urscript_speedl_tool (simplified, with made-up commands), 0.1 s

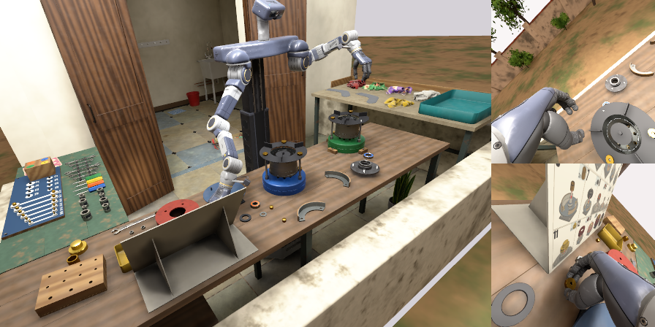R -171 767 955, 0 100 0, -65 0 -76, 17, tips 15 30 124, 24 62 125, 6 62 125, -10 40 59, -21 39 54. L 617 359 1601, 0 100 0, -48 0 88, 38, tips 15 -20 124, 24 -73 126, 6 -73 126, -10 -40 66, -21 -39 60. Base. Camera 782, -4 47 88, 100 9 0

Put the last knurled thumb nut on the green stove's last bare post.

right: speedl(in_tool([-0.002, 0.001, -0.068, 0.00, 0.00, 0.00]), a=5)
right: rq_move(249)
right: set_thumb([0.000, 0.000, 0.000])
right: set_index([0.000, 0.000, 0.000])
right: set_middle([0.000, 0.000, 0.000])
right: set_ring([0.008, 0.009, -0.014])
right: set_little([-0.003, 0.010, -0.012])
left: speedl(in_tool([0.004, -0.004, 0.000, 0.00, 0.00, 0.00]), a=5)
left: rq_move(153)
left: set_thumb([0.000, 0.000, 0.000])
left: set_index([0.000, 0.000, 0.000])
left: set_middle([0.000, 0.000, 0.000])
left: set_ring([0.000, 0.000, 0.000])
left: set_little([0.000, 0.000, 0.000])
set_base([0.000, 0.000, 0.00])
